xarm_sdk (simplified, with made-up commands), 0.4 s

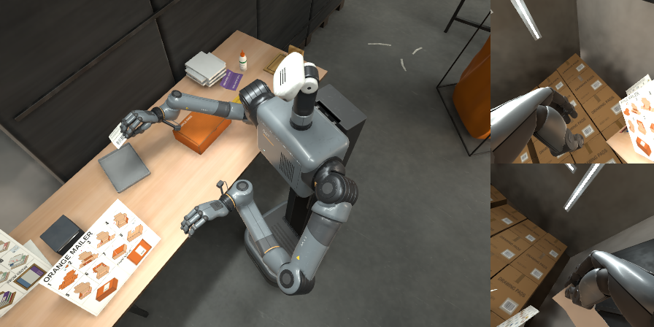R 505 -454 1217, 95 19 -25, 24 5 97, 0, tips 17 42 123, 24 53 125, 6 52 124, -13 51 121. L 489 -6 1172, 86 9 -50, -50 -4 -87, 31, tips 17 -23 124, 26 -71 125, 6 -70 125, -15 -71 121. Base. Camera 517 443 2237, -26 -44 -86, -83 56 -4
right.set_servo_cartesian([505.4, -454.0, 1217.3, 104.2, 0.1, 101.5])
right.set_gripper_position(0)
right.move_thumb(17.1, 41.8, 122.6)
right.move_index(24.0, 53.2, 124.7)
right.move_middle(5.6, 52.2, 124.2)
right.move_ring(-12.9, 50.7, 120.6)
left.set_servo_cartesian([489.3, -6.5, 1172.3, -120.0, 0.7, -84.3])
left.set_gripper_position(274)
left.move_thumb(17.1, -23.1, 123.7)
left.move_index(25.7, -70.6, 125.0)
left.move_middle(5.6, -70.4, 124.8)
left.move_ring(-14.7, -70.7, 121.2)
base.move(0.0, 0.0, 0.0)

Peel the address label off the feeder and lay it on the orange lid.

right.set_servo_cartesian([505.9, -454.7, 1216.3, 104.2, 0.1, 101.5])
right.move_thumb(21.9, 66.9, 110.6)
right.move_index(22.0, 34.4, 115.8)
right.move_middle(5.6, 44.5, 120.2)
right.move_ring(-13.1, 47.5, 119.2)
left.set_servo_cartesian([489.9, -6.6, 1171.8, -120.0, 0.7, -84.2])
left.move_thumb(17.2, -22.9, 123.7)
left.move_index(25.6, -70.7, 125.0)
left.move_middle(5.6, -71.2, 124.3)
left.move_ring(-15.0, -70.6, 121.2)
base.move(0.1, 0.0, -10.6)
